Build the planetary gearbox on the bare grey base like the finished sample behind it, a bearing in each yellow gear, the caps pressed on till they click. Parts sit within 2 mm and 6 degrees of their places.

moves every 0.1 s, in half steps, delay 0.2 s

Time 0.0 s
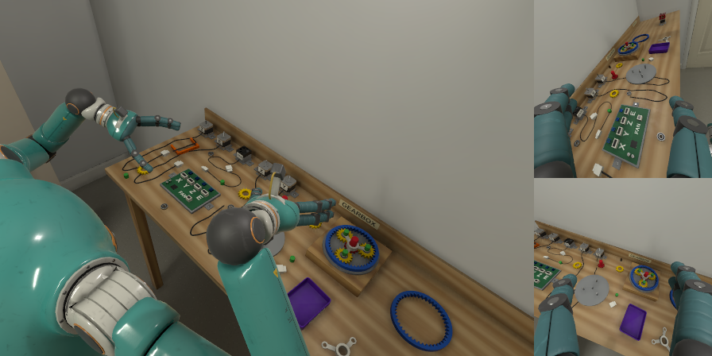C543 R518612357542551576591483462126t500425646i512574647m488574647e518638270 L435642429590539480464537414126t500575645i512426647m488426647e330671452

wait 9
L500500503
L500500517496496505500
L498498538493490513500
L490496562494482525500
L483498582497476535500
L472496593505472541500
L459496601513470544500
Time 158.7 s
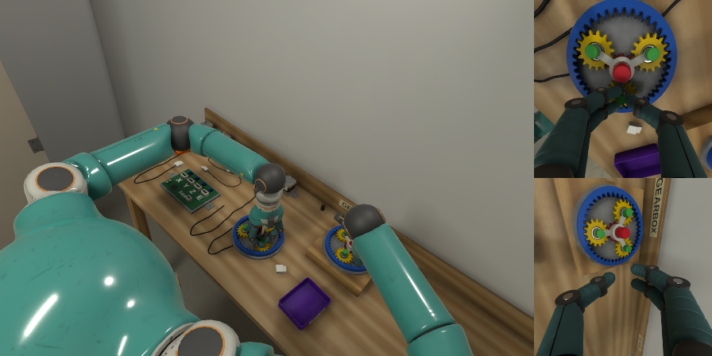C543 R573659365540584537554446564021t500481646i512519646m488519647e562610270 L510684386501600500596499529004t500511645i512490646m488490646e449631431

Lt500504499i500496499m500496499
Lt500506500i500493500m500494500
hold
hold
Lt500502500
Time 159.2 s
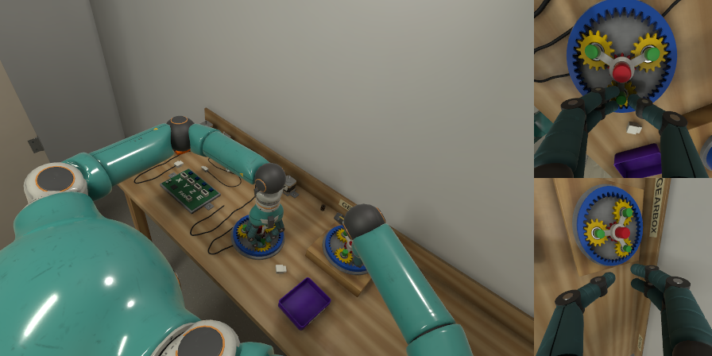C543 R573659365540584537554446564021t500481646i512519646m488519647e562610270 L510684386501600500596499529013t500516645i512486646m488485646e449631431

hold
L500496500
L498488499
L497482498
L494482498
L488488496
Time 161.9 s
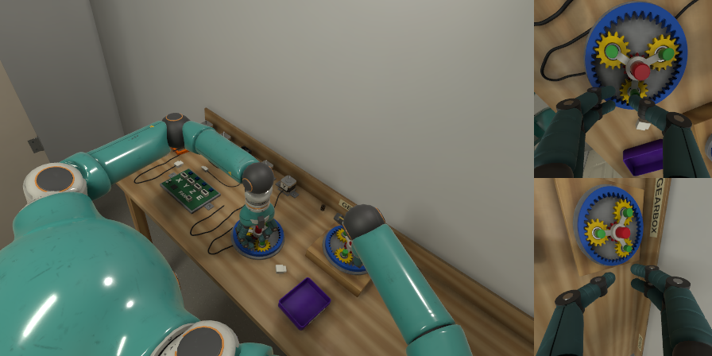C543 R573659365540584537554446564021t500481646i512519646m488519647e562610270 L504682384504600501595496529017t500516643i512482647m488482646e446630433

L493510500t500509505
L496500499
L497494500t500507503
L500486500
L499478504500502500500t500501500
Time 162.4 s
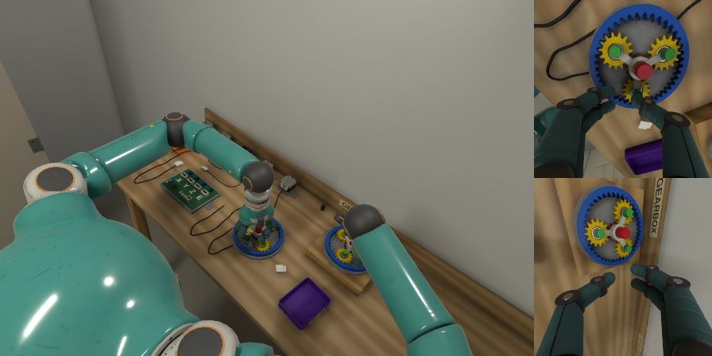C543 R573659365540584537554446564021t500481646i512519646m488519647e562610270 L503681384502600500596498529022t500520647i512482647m488482646e446629433

L490466517504508488500t500496498
L480456538509516474500t500495497
L468456565515522466500t500495497e411472549
L456462584521526464500e383474554
L452464594527526465500
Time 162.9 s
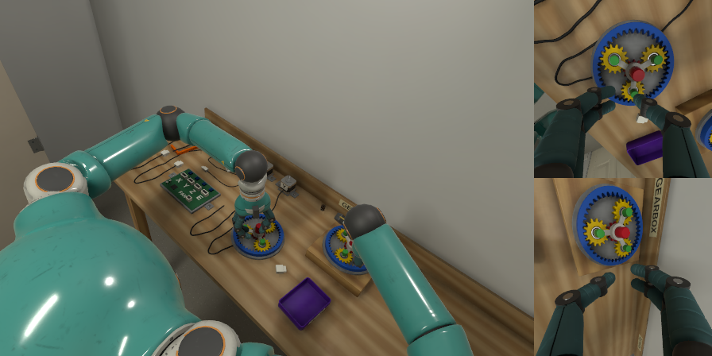C543 R573658365540584537554446564021t500481646i512519646m488519647e562610270 L502674388511599503597489523023t500522647i512482647m488482646e440625437

L453464592534526470500
L455462593534524483500
L457460594533522499500
L463464582528518505500
L472472563521514505500
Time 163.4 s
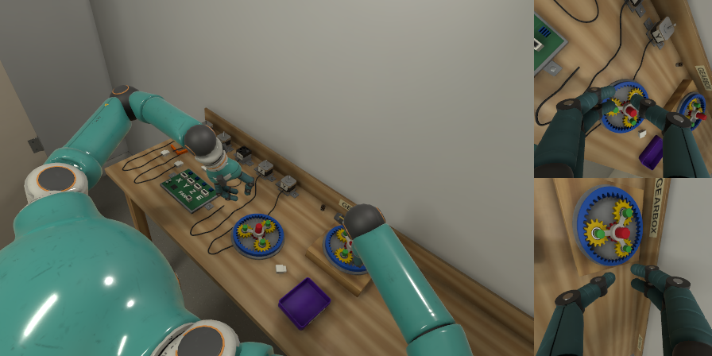C543 R573658365540584537554446564021t500481646i512519646m488519647e562610270 L490663414541589522591460492020t500519645i512482647m488482646e408619447

L481482543514510505500
L489488526508506503500
L496494512
hold
hold
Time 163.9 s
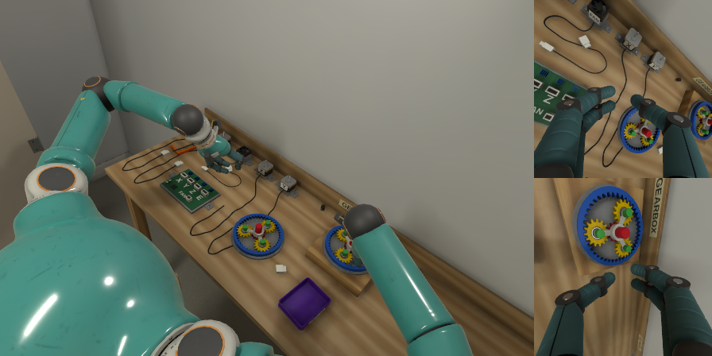C543 R573659365540584537554446564021t500481646i512519646m488519647e562610270 L483656429541586532591466474020t500519645i512482647m488482646e394615447

hold
L500500500
hold
hold
hold
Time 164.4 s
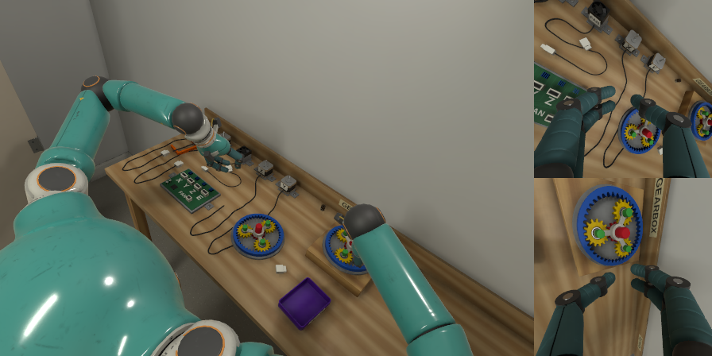C543 R573659365540584537554446564021t500481646i512519646m488519647e562610270 L483656430541586532591467474020t500519645i512482647m488482646e394615447

hold
hold
hold
hold
hold
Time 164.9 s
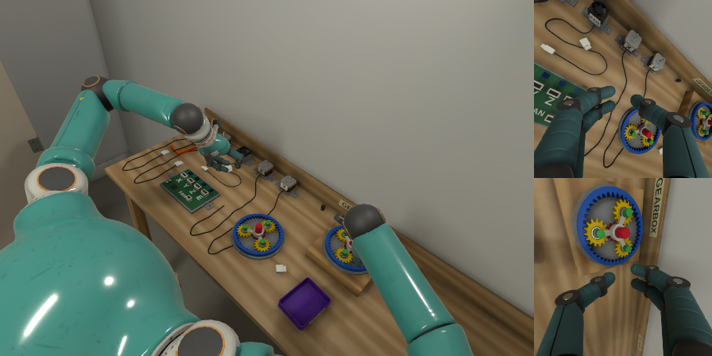C543 R573659365540584537554446564021t500481646i512519646m488519647e562610270 L483656430541586532591467474020t500519645i512482647m488482646e394615447

done
